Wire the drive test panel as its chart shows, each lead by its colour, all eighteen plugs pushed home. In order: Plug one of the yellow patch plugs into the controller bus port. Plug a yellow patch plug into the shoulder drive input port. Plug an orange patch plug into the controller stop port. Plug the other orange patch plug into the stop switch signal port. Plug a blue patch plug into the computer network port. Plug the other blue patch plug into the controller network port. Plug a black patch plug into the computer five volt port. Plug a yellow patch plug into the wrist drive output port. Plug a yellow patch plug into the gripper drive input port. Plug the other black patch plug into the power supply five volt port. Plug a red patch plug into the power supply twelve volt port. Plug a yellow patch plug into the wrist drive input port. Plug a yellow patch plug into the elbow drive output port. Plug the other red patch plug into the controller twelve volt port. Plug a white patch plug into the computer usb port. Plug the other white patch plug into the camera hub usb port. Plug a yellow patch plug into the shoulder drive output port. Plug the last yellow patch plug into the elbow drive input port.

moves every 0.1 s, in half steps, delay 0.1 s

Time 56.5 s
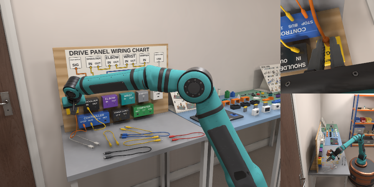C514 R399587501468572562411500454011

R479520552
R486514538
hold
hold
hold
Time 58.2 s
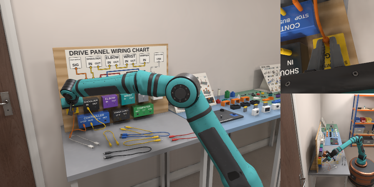C514 R394590513471571564409500459011

R493496521
R491496525
hold
hold
R500498504
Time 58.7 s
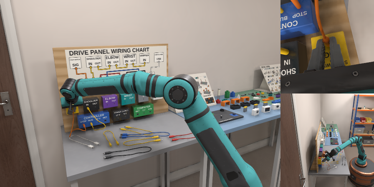C514 R393590515472572564409501459011

R503498499
R503498497
R504496495
hold
hold
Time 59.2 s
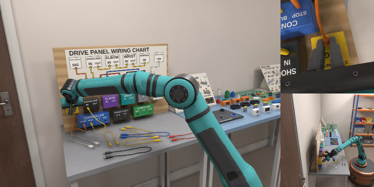C514 R393590515471571564409500458011

R503496497500500500515
R503496497500500500511
hold
hold
R507488490
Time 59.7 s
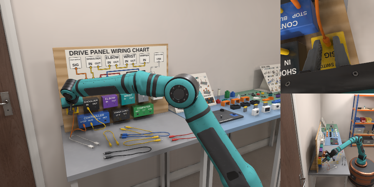C514 R393590515471571564409500458022

R513474475
R531460451500498500503
R553456423500494500500
R574466402500488500500
R590480392502484501500
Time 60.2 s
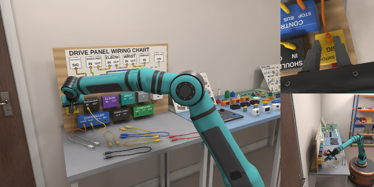C514 R398585507470571564410500457025

R599494388502480501500
R601502388500478500500
R606506392499476502500
R611508401499472502500
R619514426500464500500
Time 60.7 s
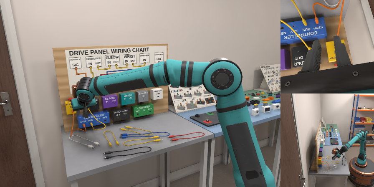C514 R417585485460570560417500444025

R624520462500452500500
R618528505500446500500
R600530538499446501500
R582530557500452503500
R568528563501458502500
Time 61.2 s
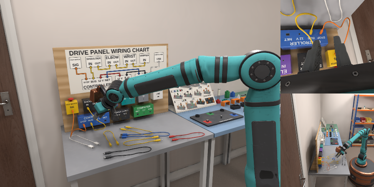C514 R439590482443569544439500421025

R563528563501460502500
R562530560501462502500
R564532556501460502500
R570538552502460504500
R577544552502456504500
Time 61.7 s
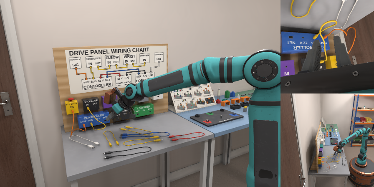C514 R451597494433569527463500407025

R584554555501452504500
R583564554501452504500
R570576547501458504500
R552580532500470502500
R530578517
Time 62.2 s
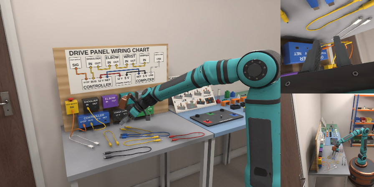C514 R467610505426567505493500400025

R516562505500492500500
R506540502
hold
hold
hold
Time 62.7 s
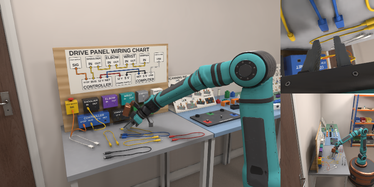C514 R469620506426567501498500400025

hold
R502512498500500500497
R502526500
R504540500500502500500
R502540502
R504530500
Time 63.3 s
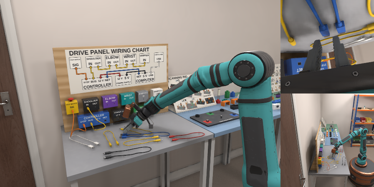C514 R469623506426567501498500400022

hold
hold
hold
hold
R502496498502500500478
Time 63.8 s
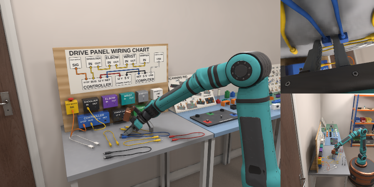C514 R469628507426567502497500400022

hold
hold
R502496500500500500500
hold
hold
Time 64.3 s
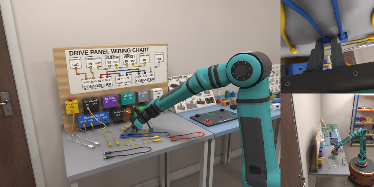C514 R469627507426567502497500400014

R502498498
hold
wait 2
R502474500
R504448504500504500500
R517420520500518500500
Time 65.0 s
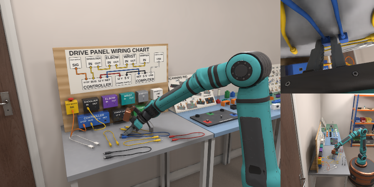C514 R469627507426567502497500400014

R531408541500536500500
R550418568500558502500
R563436586502574502500
R567460589502578500500
R566474585502574499500
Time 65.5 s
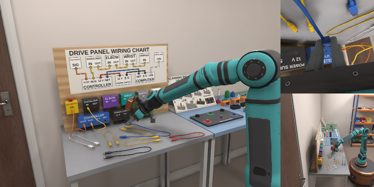C514 R475612515429567520472499404014

R559484575503566501500
R554488566503560501500
R549494559503554501500
R545496554503550500500
R543502553500546500500
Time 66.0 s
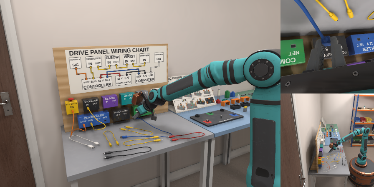C514 R487609530445567550433500426014

R543504553500546500500
R540510561500544500500
R531514568503542500500
R515520575503534499500
R499526573503522499500
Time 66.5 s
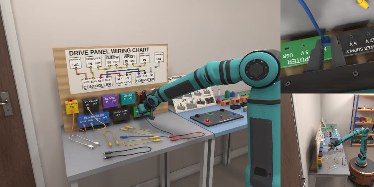C514 R495611542462567564414499450014

R488526566
R484526557500506500500
R485516542
hold
hold
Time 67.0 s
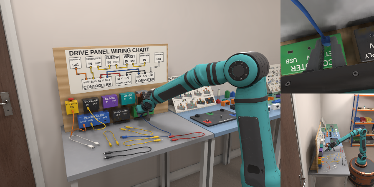C514 R493616555469567568409500459014

hold
hold
hold
R500498504502500501500
R498500510504498502500
R497500512
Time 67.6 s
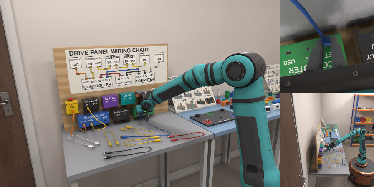C514 R492616556469566568409500459014

R497498512
R498496510502500501500
R498496508
hold
R499498502
